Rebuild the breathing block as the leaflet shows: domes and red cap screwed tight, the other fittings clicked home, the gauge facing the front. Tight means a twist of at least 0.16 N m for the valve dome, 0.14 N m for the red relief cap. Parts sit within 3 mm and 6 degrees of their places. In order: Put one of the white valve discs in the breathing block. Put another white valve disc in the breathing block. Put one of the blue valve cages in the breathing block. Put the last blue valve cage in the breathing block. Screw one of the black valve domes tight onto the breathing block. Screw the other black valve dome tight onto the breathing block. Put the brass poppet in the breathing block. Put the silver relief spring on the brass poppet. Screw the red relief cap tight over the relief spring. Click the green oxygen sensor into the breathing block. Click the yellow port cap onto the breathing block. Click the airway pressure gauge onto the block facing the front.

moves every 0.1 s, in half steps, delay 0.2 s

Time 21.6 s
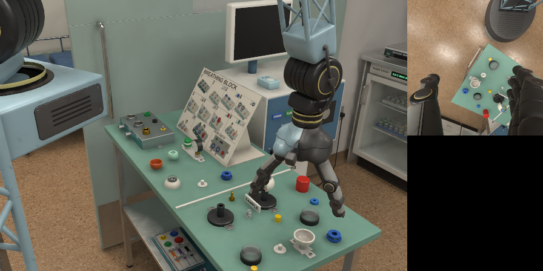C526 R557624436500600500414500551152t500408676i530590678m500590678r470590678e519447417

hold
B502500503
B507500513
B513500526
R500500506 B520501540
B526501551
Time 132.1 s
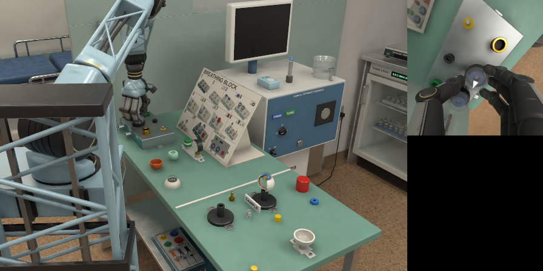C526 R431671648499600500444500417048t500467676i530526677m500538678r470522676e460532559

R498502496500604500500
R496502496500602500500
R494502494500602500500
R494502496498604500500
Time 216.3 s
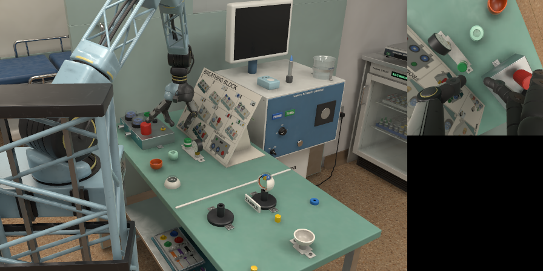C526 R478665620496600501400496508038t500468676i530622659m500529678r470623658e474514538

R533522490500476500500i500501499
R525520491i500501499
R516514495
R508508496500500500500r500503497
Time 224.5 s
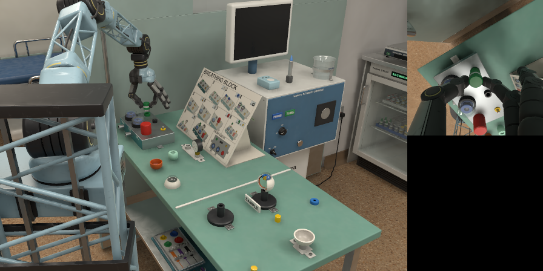C526 R436667675505600502600495498021t500477674i530599675m500522677r470599675e409547572

R500508500
R500508498
hold
hold
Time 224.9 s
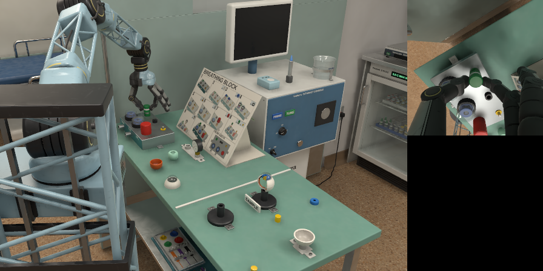C526 R437670675506600503600494498021t500478674i530599675m500522677r470599675e409548573

hold
R500504500
R500508500
R500512500
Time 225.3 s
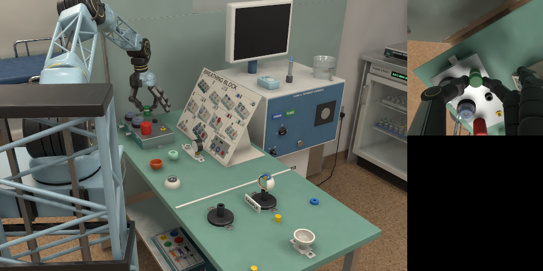C526 R437671674506600503600494498021t500478674i530599675m500522677r470599675e409548573

R500512500
R500516500
R500520500t500532484m500447466
R500524500
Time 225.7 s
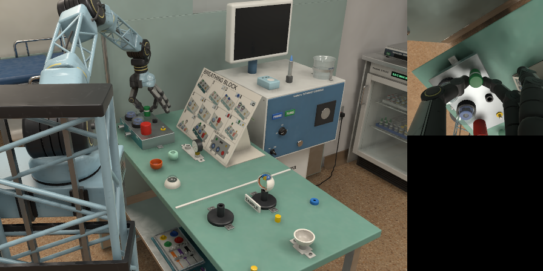C526 R437672675506600503600494498021t500478674i530599675m500522677r470599675e409549573

R500526500t500533483m500448468
R500528500
R500530500
hold
hold
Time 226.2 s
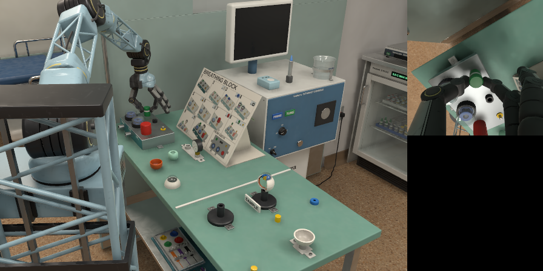C526 R436672675506600503600494498021t500478674i530599675m500523677r470599675e409550573

R500520500
R500510500
R500502500
R500494500
R500492500
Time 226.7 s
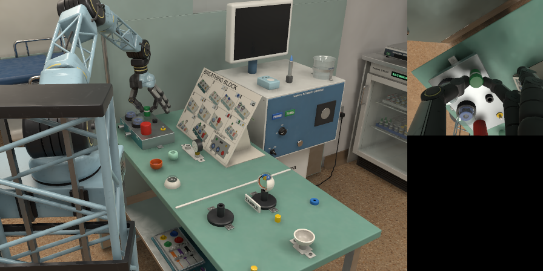C526 R436672675506600503600494498021t500479674i530599675m500523677r470599675e409549573

R500490500
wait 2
Rt500518493m500471488
R500490500t500501500m500499500
R500488500t500499500m500500501
Rm500500499
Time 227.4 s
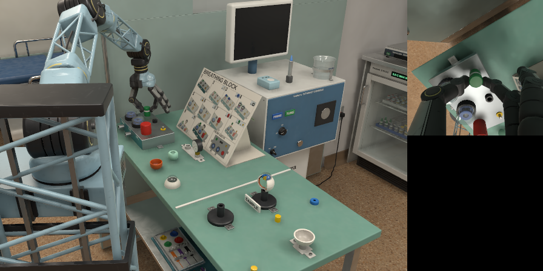C526 R437672675506600502600494498022t500478674i530599675m500522678r470599675e409549573

R500494498t500500499m500499499
Rt500500499m500499498
Rt500497499m500502499
hold
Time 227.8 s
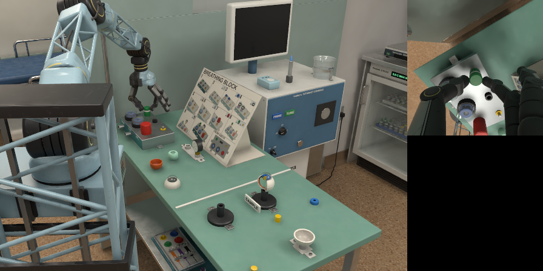C526 R437670675506600503600494498027t500475675i530599675m500525678r470599675e409548573

Rt500497500
R500494500t500499500i500506497r500506497
R500484500t500498501i500514491r500514491
R504470492i500519487r500518488
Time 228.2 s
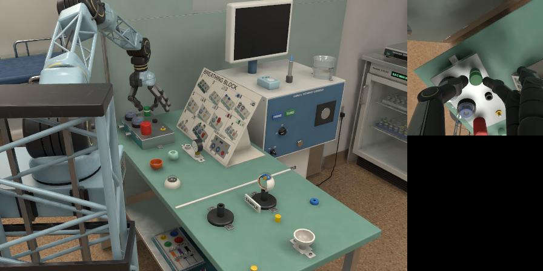C526 R436670674506600503600494498031t500473674i530599675m500527677r470599675e409548573

R515458479t500498502i500517488m500501501r500515489
R531454456500498500500t500498501i500513490r500512491
R550458431500496500500i500508493r500508493
R565466410500494500500i500505496r500506495
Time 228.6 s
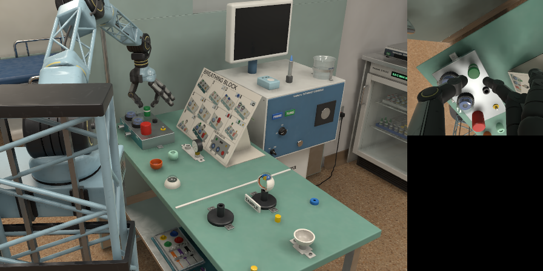C526 R438664672506600503600494498034t500471675i530618663m500528678r470617663e409544571

R578470396500494500500
R585474387498492500500r500504496
R587476385498492500500r500502498
R587480385498490500500
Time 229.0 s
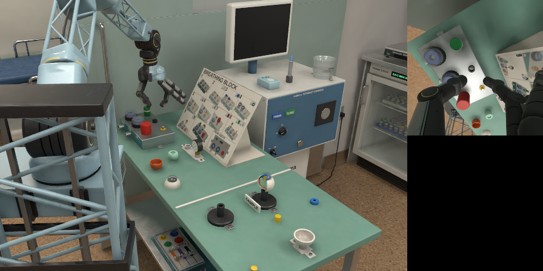C526 R452657654506600504600494503035t500470676i530625657m500528678r470623658e413527562

R589482385498490500500r500503497
R589486383496488500500
R589488383496488500500
R587492385498488500500
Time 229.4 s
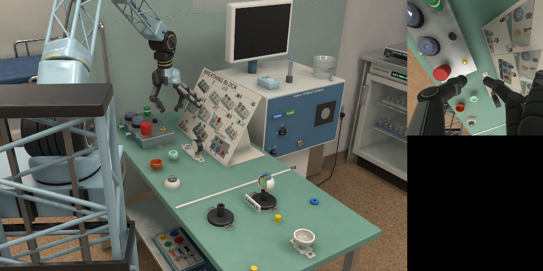C526 R470653631505600504599494510035t500470676i530624657m500528678r470622659e423512551

R585494385498490500500
R585498381498488500500
R583500381498488500500
R583502379498488500500
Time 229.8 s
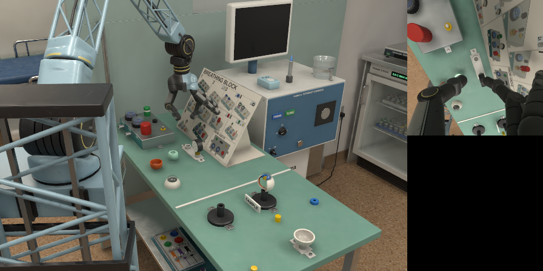C526 R487652607505600504598494518035t500470676i530624657m500528678r470622659e434502541

R581502378498488500500
R581502378498486500500
R579502378498486500500
R579498378498488500500
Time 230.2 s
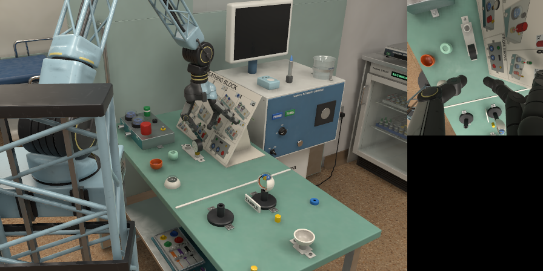C526 R504652583505600504596494527035t500470676i530624657m500528678r470622659e446495530

R579496378498488500500
R581492378498488500500
R581490380498488500500
R581490380498490500500
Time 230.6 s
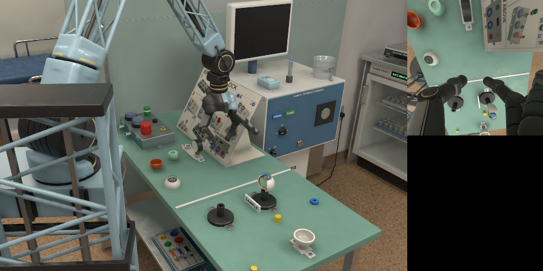C526 R520652559505600504593494536035t500470676i530624657m500528678r470622659e458491518

R583492381498490498500
R583500381498490498500
R583512383498490500500
R581530386498490500500
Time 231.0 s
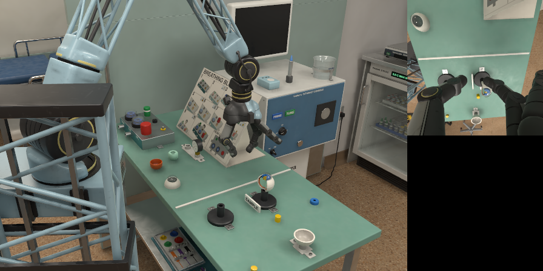C526 R537650535505600503590494543035t500470676i530624657m500528678r470622659e469489506

R578552392500492500500
R569570408500492498500
R556584425500494498500
R541584448
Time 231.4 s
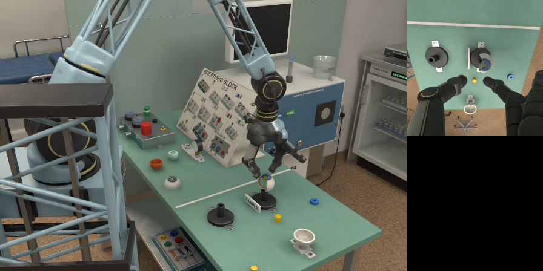C526 R553658513504600503587495549035t500470676i530624657m500528678r470622659e484492496

R528574464498498500500
R519556477
R511538487
R504524492
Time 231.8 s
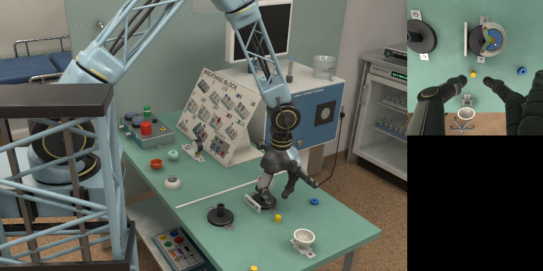C526 R561672503504600503586495552035t500470676i530624657m500528678r470622659e501503492

R502512498
R500504500
hold
hold
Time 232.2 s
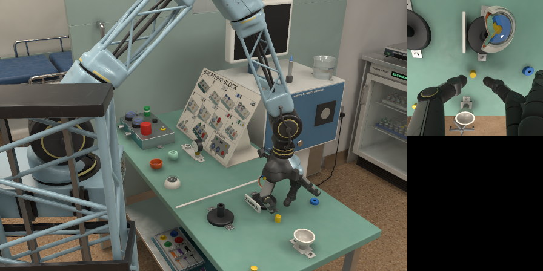C526 R563678501504600503585495552035t500470676i530624657m500528678r470622659e505507492

hold
hold
R498506496
R498512492502500498500
R499520490
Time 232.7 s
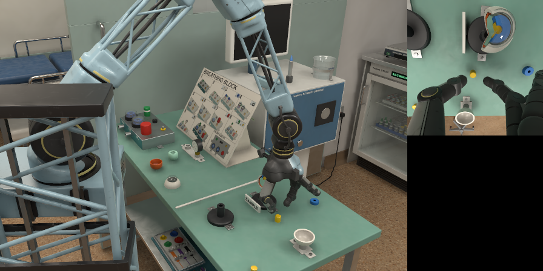C526 R562678501504600503585495552035t500470676i530624657m500528678r470622659e505507492

R499522490
R498526494
R498526498
R500524500
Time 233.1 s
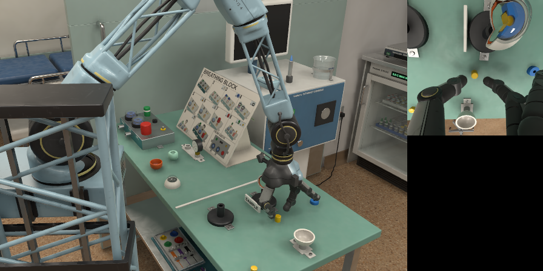C526 R562682499505600503585494552035t500470676i530624657m500528678r470622659e508509490

R500518500
R500512500
R500508500
R500504500
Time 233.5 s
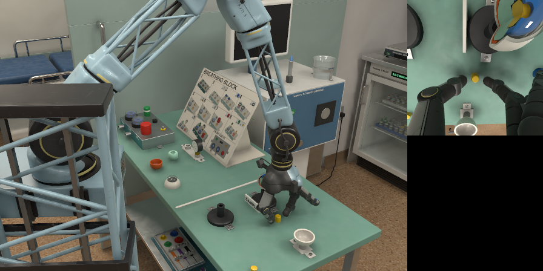C526 R562686499505600503585494552035t500470676i530624657m500528678r470622659e511512490

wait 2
Rt500501500m500497499r500502498
Rt500505500m500494499
Rt500508500m500491500
Rt500511500m500489500
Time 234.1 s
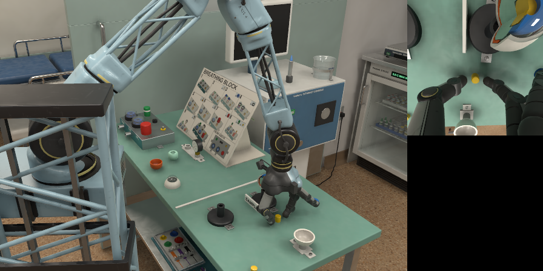C526 R562687499505600504585494552035t500470676i530624657m500528678r470622659e512513489

Rt500503499m500496499
Rt500514495i500497502m500479491r500500499
Rt500501500i500500499m500498500r500503497
Rt500504499i500500499m500495499
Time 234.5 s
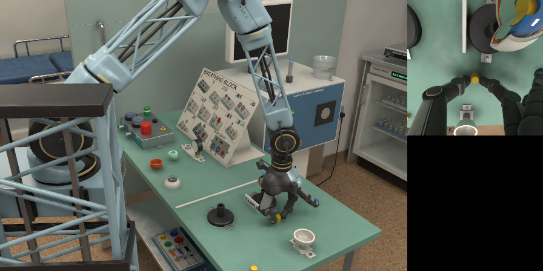C526 R562687499505600504585494552016t500479676i530624657m500518678r470621660e512513489

Rt500517493i500497503m500476489r500502498
Rt500529485i500495504m500457473r500498502
Rt500533482i500492506m500453468r500494505
Rt500532482i500492506m500453468r500494505
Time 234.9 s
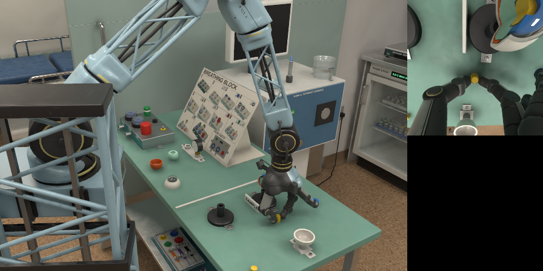C526 R562687499505600504585494552012t500480675i530623658m500515677r470620661e512513489

Rt500524488i500492506m500468480r500493505
Rt500492504i500509493m500510506r500510491
Rt500496504r500512490
Rt500504499i500508494m500492498r500509493
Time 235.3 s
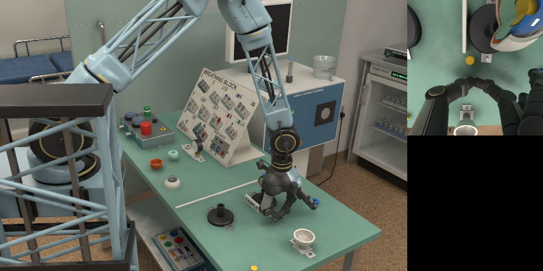C526 R562687499505600504585494552000t500488672i530614665m500504672r470613667e512513490

Rt500496502i500503498m500506503r500504497
Rt500498501i500502499m500503501r500502498
Rt500498502m500507503
hold
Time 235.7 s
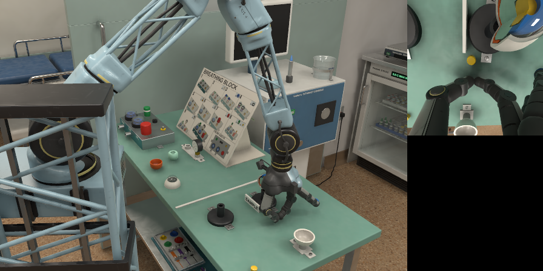C526 R562687499505600504585494552000t500486674i530623658m500507675r470623659e512513489

Rm500502501r500503497
Ri500502498
hold
Rr500504496
Ri500503497
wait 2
Rt500498500m500503500
Rt500494500m500506500
Rt500491500m500509500
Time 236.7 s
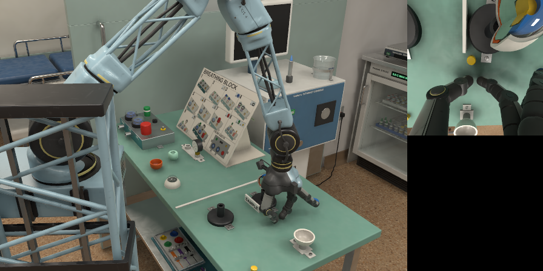C526 R562687499505600504585494552006t500484676i530623659m500514678r470622659e512513490

Rt500488500m500511500
Rt500490500m500510500
hold
hold
